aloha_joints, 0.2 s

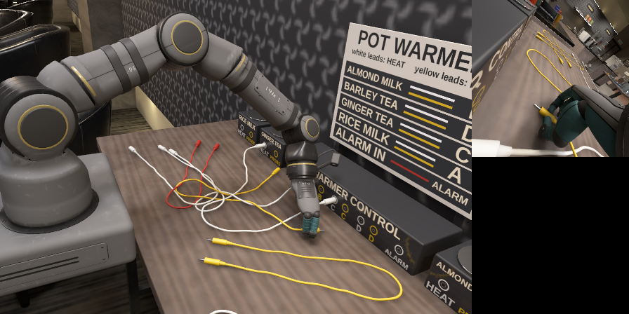R joints -14 63 -23 74 -16 62 132, 527 -109 818, 9 -5 -99, -49 -87 0, 1, tips 15 28 90, 16 46 92, 6 36 56. Torso joints 572. Base. Camera 93 -596 1301, 41 80 -45, 90 -44 5
[-0.253, 1.095, -0.398, 1.284, -0.276, 1.083, 2.296, 0.01, 0.015, 0.028, 0.090, 0.016, 0.046, 0.092, 0.006, 0.036, 0.056, 0.572, 0.000, 0.000, 0.000]

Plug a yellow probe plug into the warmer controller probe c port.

[-0.255, 1.084, -0.400, 1.290, -0.277, 1.088, 2.292, 0.00, 0.017, 0.041, 0.084, 0.018, 0.035, 0.084, 0.006, 0.036, 0.054, 0.572, 0.000, 0.000, 0.000]
